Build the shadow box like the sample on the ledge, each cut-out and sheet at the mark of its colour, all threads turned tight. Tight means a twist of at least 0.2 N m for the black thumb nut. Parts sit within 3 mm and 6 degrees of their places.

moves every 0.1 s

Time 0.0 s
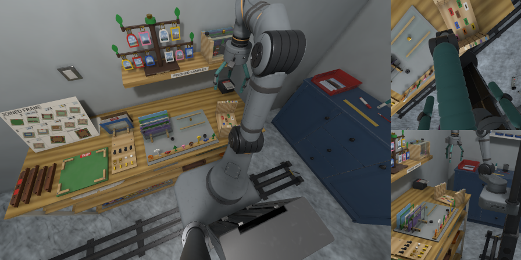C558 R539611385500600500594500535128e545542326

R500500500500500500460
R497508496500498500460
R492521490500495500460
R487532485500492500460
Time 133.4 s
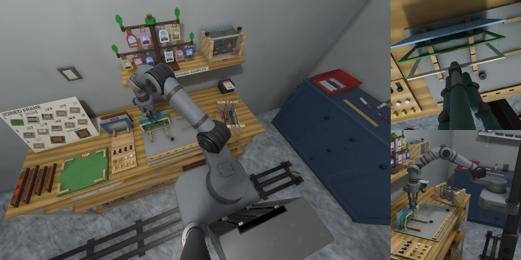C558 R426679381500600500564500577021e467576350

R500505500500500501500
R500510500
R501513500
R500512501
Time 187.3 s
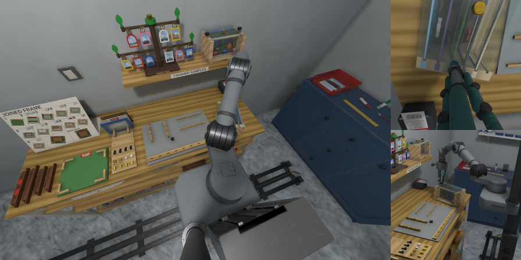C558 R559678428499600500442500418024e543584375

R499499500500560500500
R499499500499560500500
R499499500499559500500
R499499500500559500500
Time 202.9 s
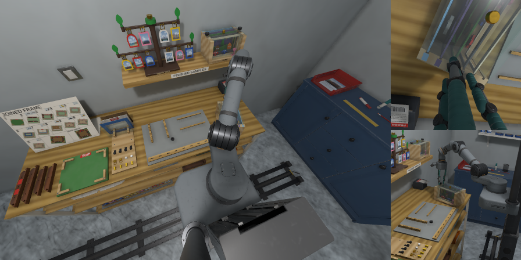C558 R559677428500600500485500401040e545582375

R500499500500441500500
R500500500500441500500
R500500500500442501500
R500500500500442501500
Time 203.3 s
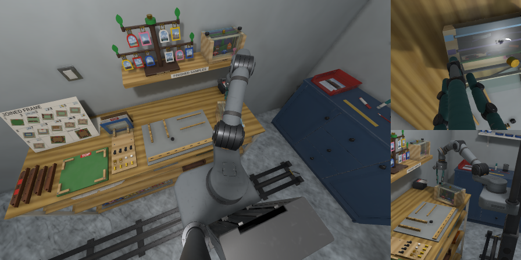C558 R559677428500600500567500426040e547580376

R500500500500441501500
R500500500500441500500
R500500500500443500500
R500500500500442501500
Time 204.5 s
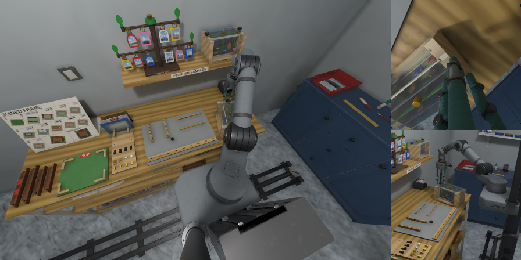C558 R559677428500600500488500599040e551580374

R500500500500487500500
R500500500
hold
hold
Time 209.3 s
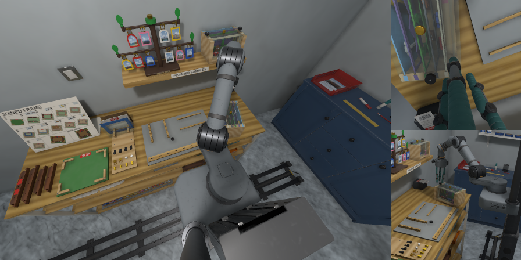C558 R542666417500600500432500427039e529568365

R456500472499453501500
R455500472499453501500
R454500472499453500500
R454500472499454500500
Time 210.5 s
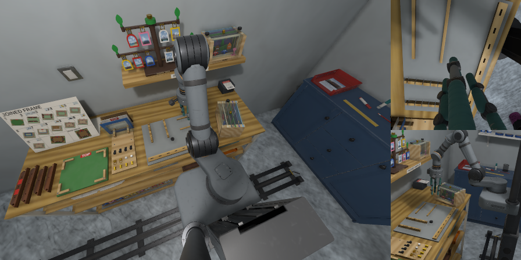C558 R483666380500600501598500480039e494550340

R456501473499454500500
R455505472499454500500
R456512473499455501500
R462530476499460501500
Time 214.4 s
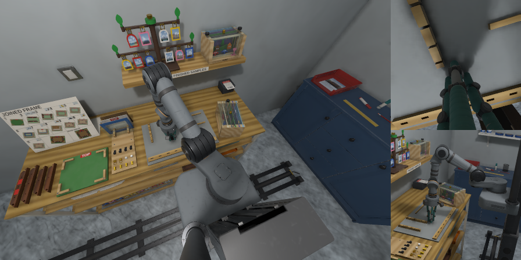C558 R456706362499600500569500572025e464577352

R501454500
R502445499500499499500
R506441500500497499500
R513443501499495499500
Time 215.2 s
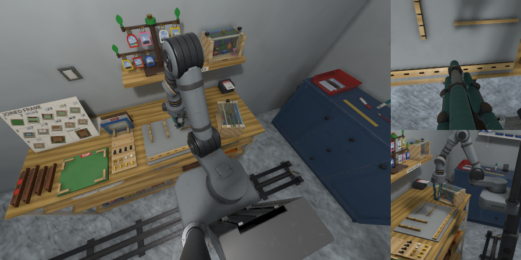C558 R476668364499600501546500589025e491547334

R561497505499475499500
R561500504499475499500
R560500504500476499500
R561500504500476499500
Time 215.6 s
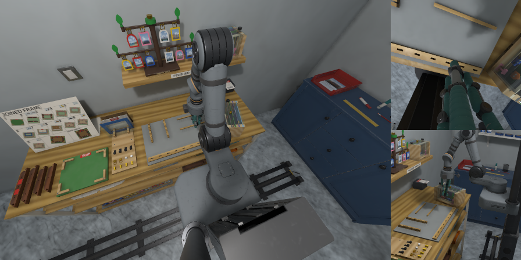C558 R502668366499600501511500599025e509545336

R561500505500475499500
R561500505499475499500
R560500505499475499500
R560500504500475499500
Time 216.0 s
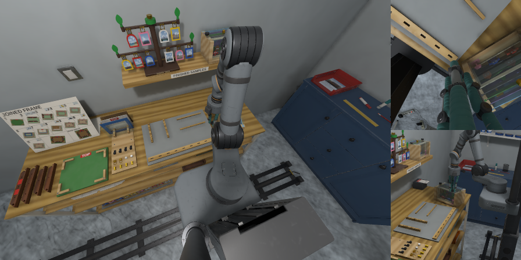C558 R529668369500600499473500596025e528544338

R560500504500475500500
R560500504500476500500
R558501505500476499500
R552503505501478499500
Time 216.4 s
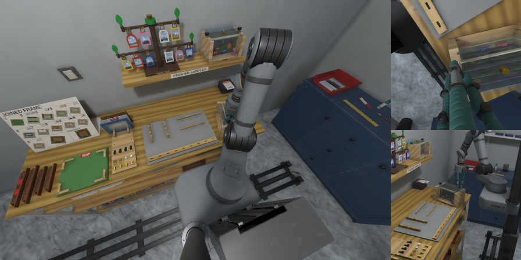C558 R554668371499600499441500581025e546546339

R535509503501485499500
R518514501500492499500
R506511501500497499500
hold
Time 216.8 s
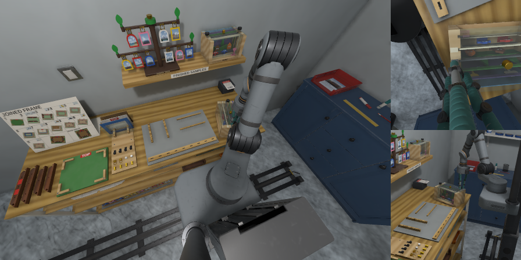C558 R562673372500600500433500574025e554549342

hold
hold
R500501499
R500502499
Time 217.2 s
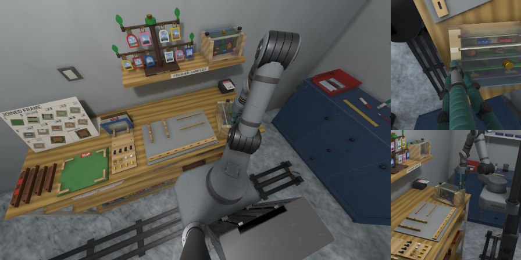C558 R562673371500600500433500574025e554549342

hold
R501502499
R500503500
R500504500
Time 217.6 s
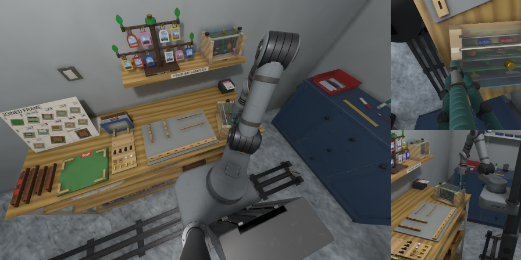C558 R562674371500600500433500574025e554549343

R500504500
R500504500
hold
R500502500500500501500
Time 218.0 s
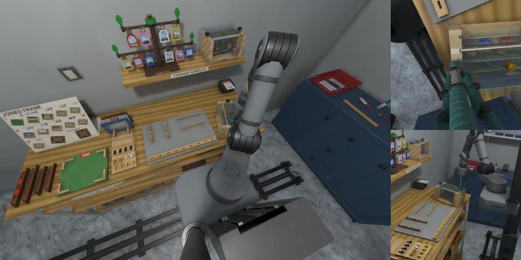C558 R562675371500600500433500574025e555550344

hold
hold
R500501500
R500503500
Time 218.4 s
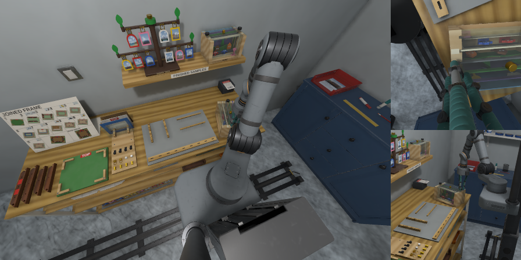C558 R562676371499600500433500574025e555550345

R500505500
R500505500500504500500
R500503499500524500500
R500502499500545500500
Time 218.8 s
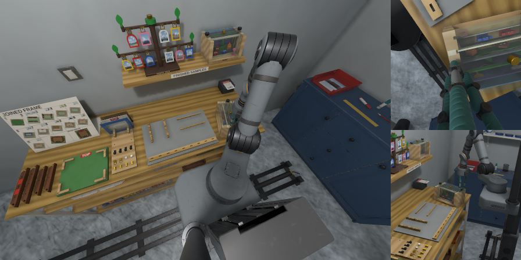C558 R562677372499600500452499588025e555551346

R500502499500555500500
R500502499499558500500
R500502499499558500500
R499502499500558500500
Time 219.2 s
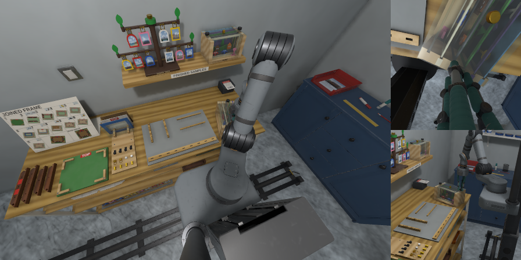C558 R562677372500600501535500594025e553551347

R499502499499558500500
R499502498499558500500
R499502498499559500500
R499502498499559501500
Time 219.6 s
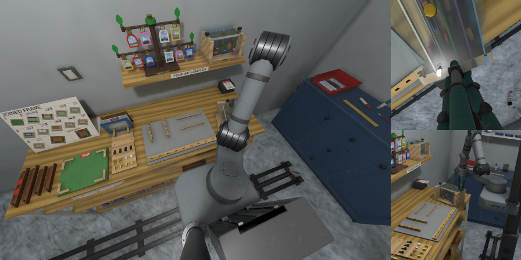C558 R562677372500600501594500534025e551551347

R499502498499558501500
R499501498499558500500
R499501498499558500500
R498501498500558501500
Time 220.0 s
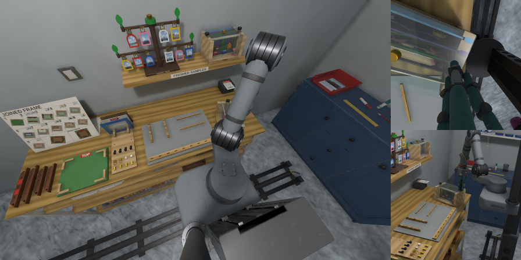C558 R562677371500600500587500451025e549551347

R498501499500557501500
R498501499499558501500
R498501499500558501500
R498501499500559501500
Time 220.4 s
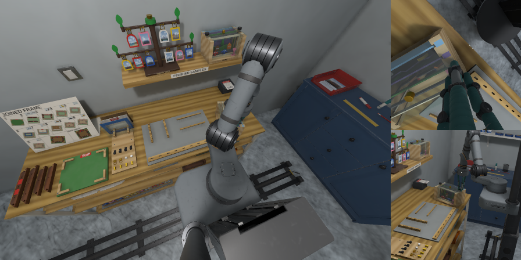C558 R562677371500600500520500402025e547552346

R498501499499559501500
R498501499500559501500
R498501499500558501500
R499501499500558501500
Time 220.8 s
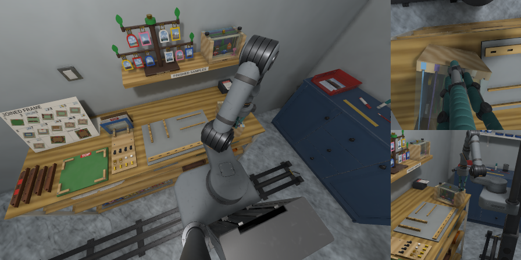C558 R562677371500600500447500415025e544553346

R499501499500558501500
R499501499500558501500
R499501499500558500500
R499501499500554501500
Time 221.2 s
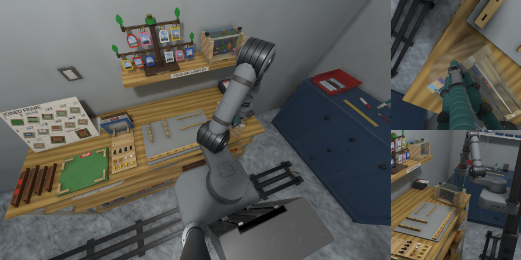C558 R562677371500600500400500495025e542554345

R499501499500535501500
hold
hold
hold
R500501499500501500514
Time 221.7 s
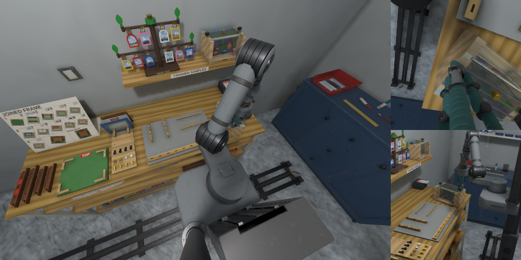C558 R562677371500600500401500516025e542555345

hold
hold
R500500500
hold
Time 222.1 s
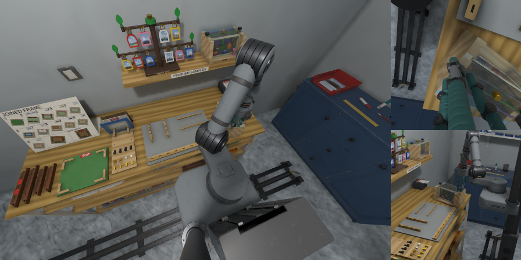C558 R562677371500600500401500516039e542555345

hold
R500500500500486500500
R500500500500462500500
R500500500500446500500
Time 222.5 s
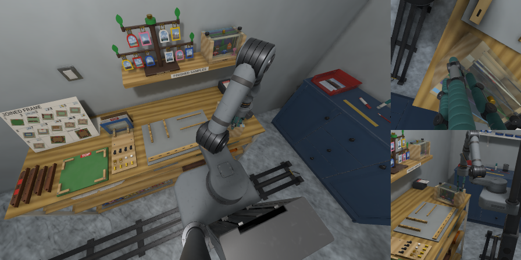C558 R562677371500600500400500491039e543555345

R500500500500441500500
R500500500500441500500
R500500500500440500500
R500501500500440501500
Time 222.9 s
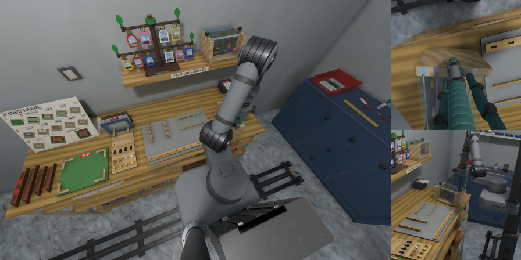C558 R562677371500600500436500424039e544553346

R500501500500440501500
R500500500500441500500
R500500501501441500500
R500500500500440501500
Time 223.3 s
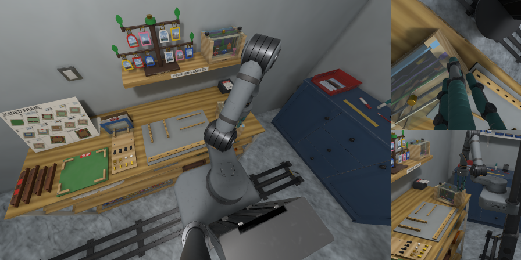C558 R562678371500600500531500405039e546553347

R501500500500441501500
R500500500500440500500
R500500500500440500500
R499500500500441500500
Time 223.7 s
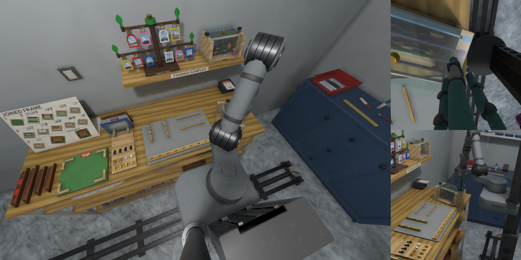C558 R562678371500600500594500465039e548552347

R500500500500440501500
R501500500500441501500
R500500500500441501500
R499501500501440500500
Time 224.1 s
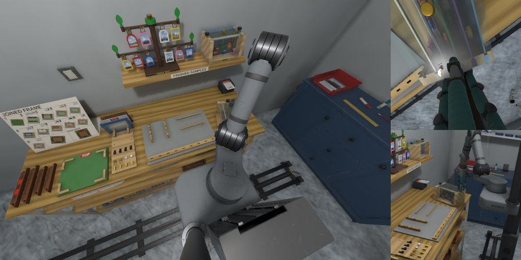C558 R562678371500600500586500551039e551551347

R500501500501441500500
R500500500500441500500
R500500500500441500500
R500500500500440500500
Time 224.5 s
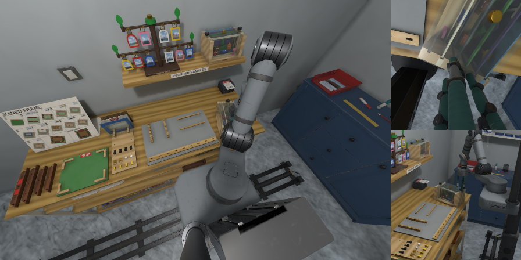C558 R562678371500600500514500599039e553551347

R500500500500440500500
R500500500500454500461
R500500500500479500500
hold
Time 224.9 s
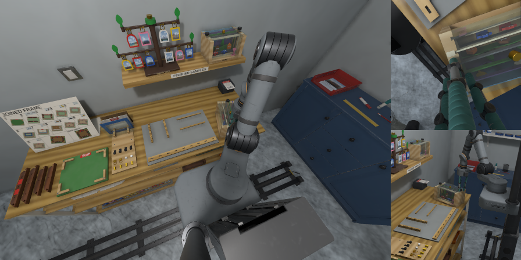C558 R562678371500600500451500587032e554551347

R500500500500500501500
hold
hold
hold
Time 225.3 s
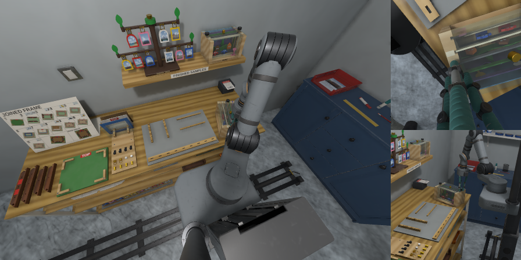C558 R562678371499600500451499587025e555551346

hold
R499500499500514500500
R499500499499537500500
R499500499499554500500
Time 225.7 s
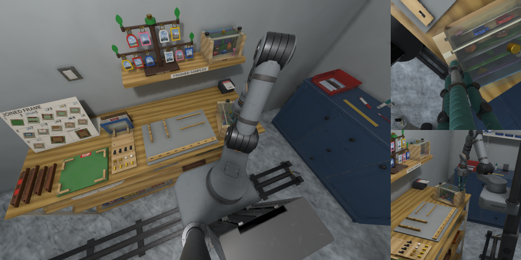C558 R562678371499600500474500597024e554551347

R499500499500560500500
R499500499499561500500
R499500499499561500500
R499500499500561500500
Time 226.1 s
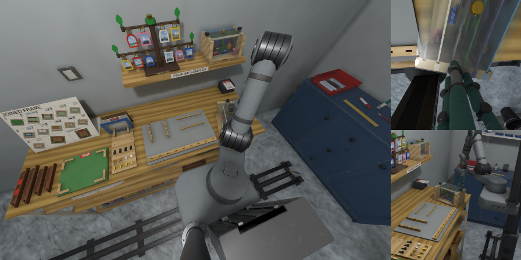C558 R562678371500600500559500581024e552551347

R499500499500561500500
R499500499499561500500
R499500499499561500500
R499500499500561500500
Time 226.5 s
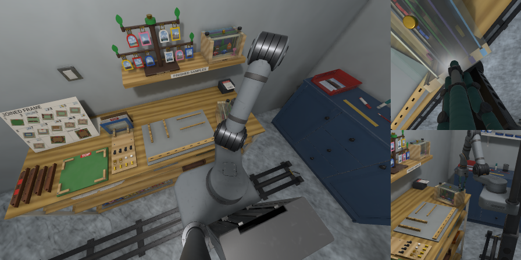C558 R562678372500600500600500505024e550552347

R498500499500561500500
R498500499499561501500
R499500499500561501500
R499500499500561500500
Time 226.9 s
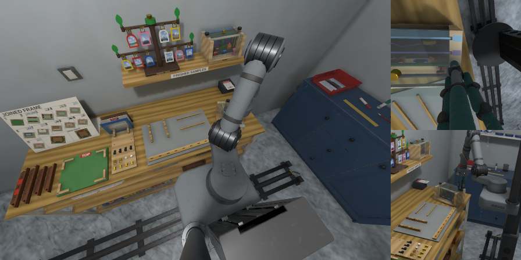C558 R562678371500600501565501424024e548552347

R499500499499560500500
R499500499500560500500
R499500499500560500500
R499500499499561501500
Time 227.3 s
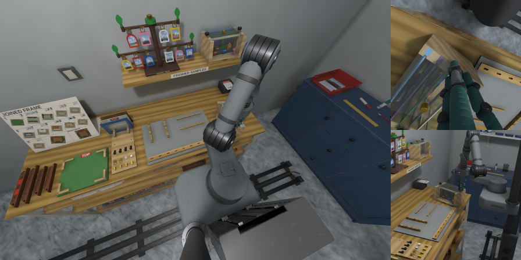C558 R562678371500600500481500402024e546553346

R499500499500560500500
R499499499500559500500
R499499499499559501500
R499499499499560500500
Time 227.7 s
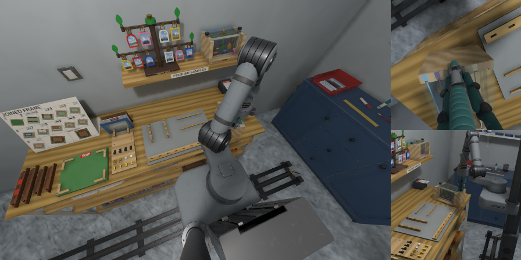C558 R562678371500600500412500452024e543554345

R499499499500561500500
R499499499500547500500
R500499499500522500500
hold
